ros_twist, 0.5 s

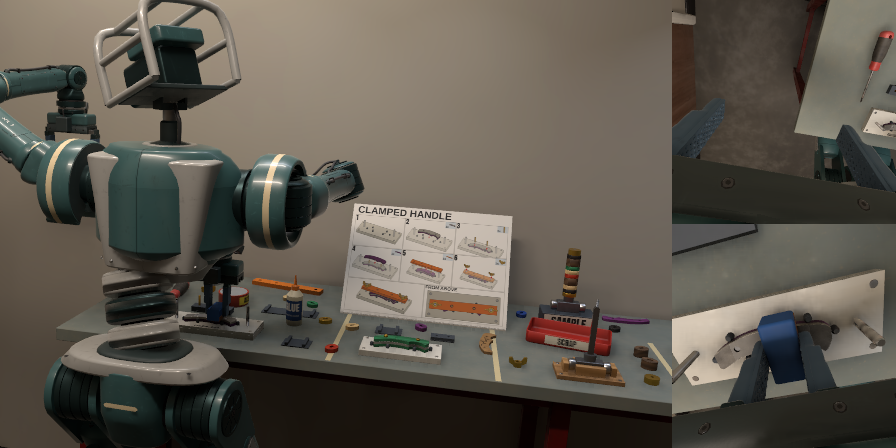R 257 -9 850, 1 1 -100, 4 -100 -1, 30. L 367 429 1156, 0 0 -100, 0 -100 0, 110. Base. Camera -1151 -572 1388, 96 20 -21, 21 -98 5

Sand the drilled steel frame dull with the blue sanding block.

right_twist: {linear: {x: -0.003, y: 0.067, z: 0.000}, angular: {x: -0.07, y: -0.01, z: -0.01}}
right_gripper: {position: 0.021}
left_twist: {linear: {x: 0.000, y: 0.000, z: 0.000}, angular: {x: 0.00, y: 0.00, z: 0.00}}
left_gripper: {position: 0.110}
cmd_vel: {linear: {x: 0.000, y: 0.001}, angular: {z: 0.001}}
